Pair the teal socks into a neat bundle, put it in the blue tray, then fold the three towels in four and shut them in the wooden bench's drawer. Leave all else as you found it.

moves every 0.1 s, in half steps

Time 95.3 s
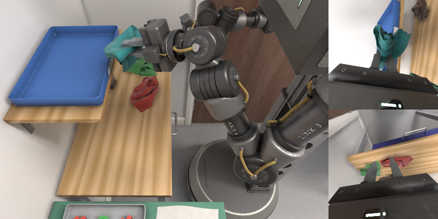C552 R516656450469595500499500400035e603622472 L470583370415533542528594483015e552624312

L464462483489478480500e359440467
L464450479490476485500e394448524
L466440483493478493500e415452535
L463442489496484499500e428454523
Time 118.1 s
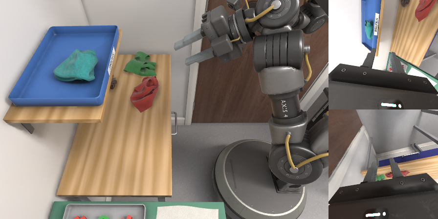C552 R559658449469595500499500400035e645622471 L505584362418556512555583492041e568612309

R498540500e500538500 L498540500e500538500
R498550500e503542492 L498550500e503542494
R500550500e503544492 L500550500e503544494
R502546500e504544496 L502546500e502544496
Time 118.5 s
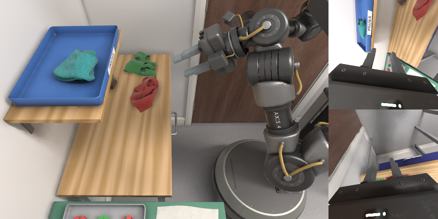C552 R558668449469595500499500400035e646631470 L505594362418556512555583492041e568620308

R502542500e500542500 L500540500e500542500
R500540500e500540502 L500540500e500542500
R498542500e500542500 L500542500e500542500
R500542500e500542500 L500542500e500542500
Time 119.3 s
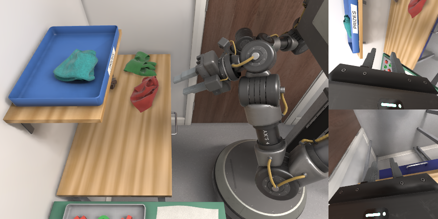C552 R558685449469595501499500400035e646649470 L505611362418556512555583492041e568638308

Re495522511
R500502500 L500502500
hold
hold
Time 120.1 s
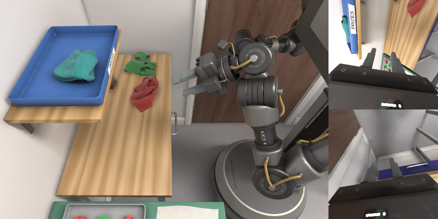C552 R557686449469595500500500400035e645652471 L504612362418556512556583490041e568641309

R487512489502490504500 L494510503492506499500
R482514486504488504500 L492514503488508497500
R480516480504486504500 L490518505486508498500
R475520479507482505500 L487520507483510496500
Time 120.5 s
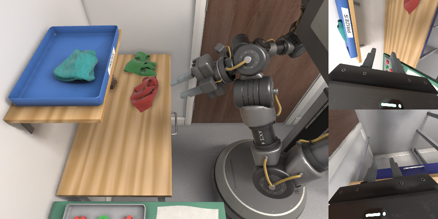C552 R554689446467594500508503400035e643653469 L503615363420558512556581481041e568641310

R473522475507480507500 L487524507479512496500
R469522473507478507500 L487526506479514496500
R468522469509476507500 L487528506477516494500
R466524466511474509500 L485532508477518494500
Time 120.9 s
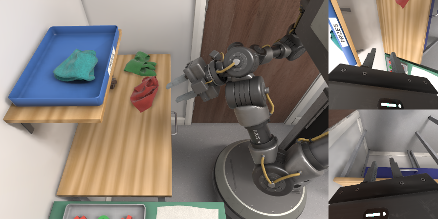C552 R547694439461592500526511404035e639654466 L499621364423563510556573461041e568642312

R464524468511474509500 L485534510475518495500
R464524464511472509500 L485536510475518495500
R464524462513470511500 L485536508473520493497
R463524460515470510500 L487538507473522493500
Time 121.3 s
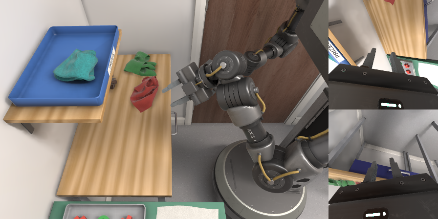C552 R540699433456590500542521412035e630654471 L496628366427568508552563442041e569642314

R463522460517470510500e438496519 L487540507473522493500
R463520458517468512500e437496511 L487542507473522493500
R465518458517468512500 L487540507475522493500
R465516460519468512500 L489540505475524493500
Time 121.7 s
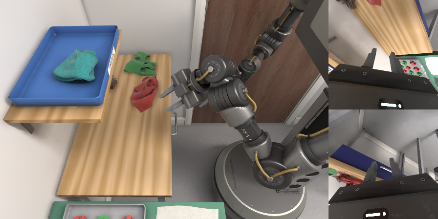C552 R532704424448586501558536427035e616653474 L493637368432573506544547423038e570643316

R465514460521468512500 L490542505475524491500
R466512462521470512500 L492542505475524491500
R466510462521470512500 L492540505477524492500
R468508463521470512500 L492538505479524492500
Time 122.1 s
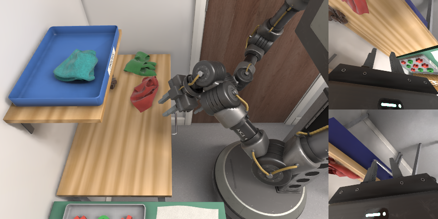C552 R523707415440580502570553452035e604652472 L491647369438578504529527408038e570643319

R470506463522472514500 L494538503479522492500
R472506467521474512500 L496536502481522494500
R474504469521476512503 L496536502481522494500
R477502470519478512500 L496532502483518494500
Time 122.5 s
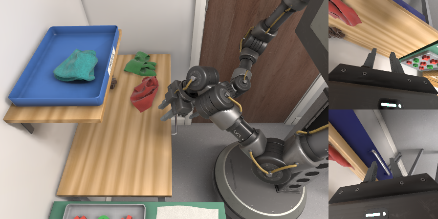C552 R517708408432574502571566475038e595651468 L490655370443582502515512402038e570643320

R479500474519478510500 L498528502485518494500
R479498478517482508500 L500526502487516493500
R484498480515484508500 L500524502489514495497
R486498483513486507500 L498518500490512497497
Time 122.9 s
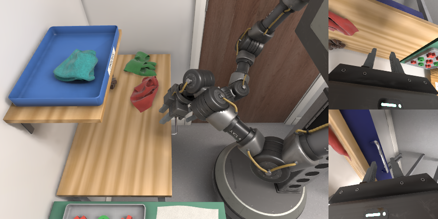C552 R513708403428569501569572493038e589650464 L490660370446584500504503400035e570642321

R489500487511490505500 L500516498492510497497
R493500491506494503500 L500510500496506496500
R497500494504496504500 L500506500498502498500
hold
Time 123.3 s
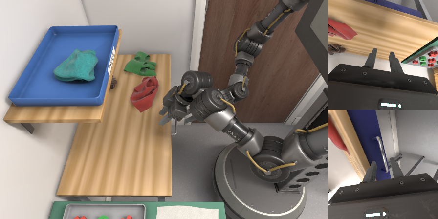C552 R512708401426567501567574499038e587649462 L490662370447585499500499400035e569642321

hold
R500500498
hold
R498500500500500500497
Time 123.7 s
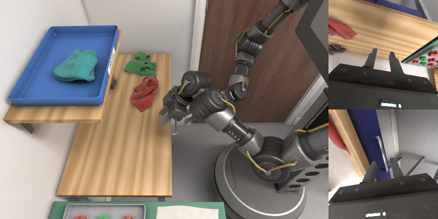C552 R512708401426567501567574499038e587649461 L490662370447585499500499400035e569642321

R496504502
R492508501
R486516500
R478522500
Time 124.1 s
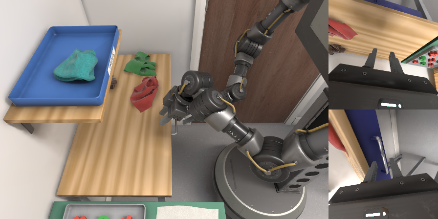C552 R510710401425567501567575499035e586650460 L490662370447585499500499400035e569642321

R474526501
R474526499500498500496
R474524499
R476524501
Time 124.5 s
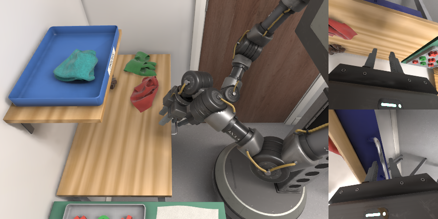C552 R504716401425567501567575500031e585650457 L490662370447585499500499400035e569642321

R482518500
R488510499
R494504501
hold
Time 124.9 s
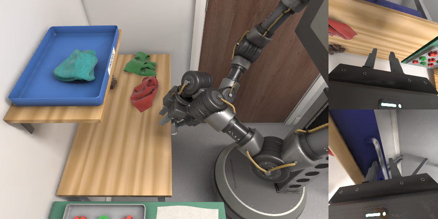C552 R501718401425567501567575500031e584649455 L490662370447585499500499400035e569642321

hold
R500500500500500500468
hold
hold
hold
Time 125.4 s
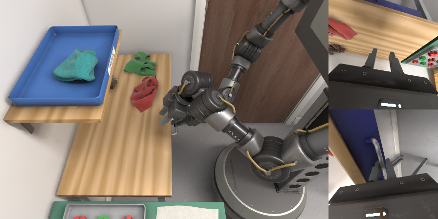C552 R501718401425566501566575500010e584649455 L490662370447585499500499400035e569642321

R502502500500500498500
hold
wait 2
R506502499
R508502499
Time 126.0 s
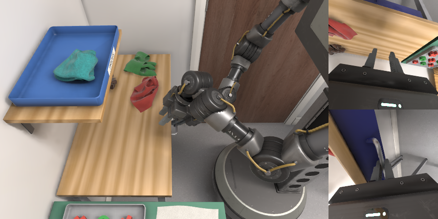C552 R501718401426567501567574500009e584649455 L490662370447585499500499400035e569642321

R516502500
R522502500500502496500
R530502499
R536502500498500496500
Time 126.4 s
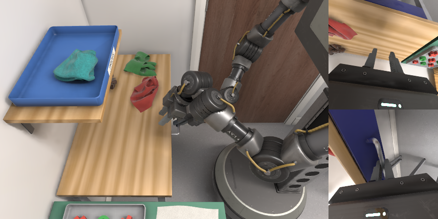C552 R505718401426568501568574500009e586650456 L489662370447585499500499400035e569642321

R540502500498500496500
R540502500497500494500
R540502500
R542502499497502494500
